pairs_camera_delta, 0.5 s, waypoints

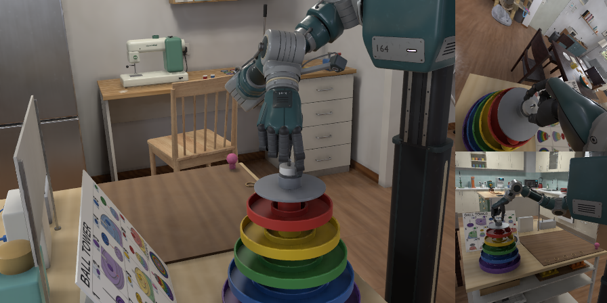R 114 27 889, 6 94 32, -14 33 -93, 10, tips 0 29 125, 29 63 125, 6 45 69, -10 42 63, -21 40 57. Base. Camera 616, -5 -94 -33

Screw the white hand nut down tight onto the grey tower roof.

position x=+0 y=+0 z=+0 rotation rx=+0.0 ry=+0.0 rz=+0.0 grip=-8 thumb thumb_x=+19 thumb_y=+9 thumb_z=-3 index index_x=-12 index_y=-6 index_z=-3 middle middle_x=+0 middle_y=+0 middle_z=-1 ring ring_x=+0 ring_y=+0 ring_z=+0 little little_x=+0 little_y=+0 little_z=+0
